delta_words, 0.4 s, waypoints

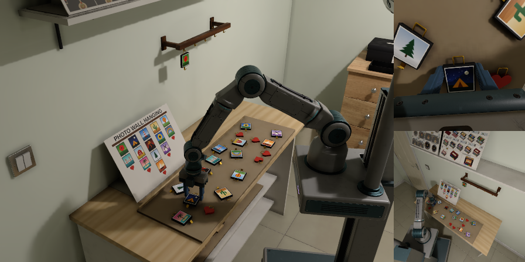R -24 1021 1211, 0 100 0, 92 0 -39, 57. Base. Camera 1061, -1 50 86, 100 1 0

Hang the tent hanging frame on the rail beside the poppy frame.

R right 18 up 123 away 99 tipaway 4 ccw 14 tipleft 14 close 8 B500500500
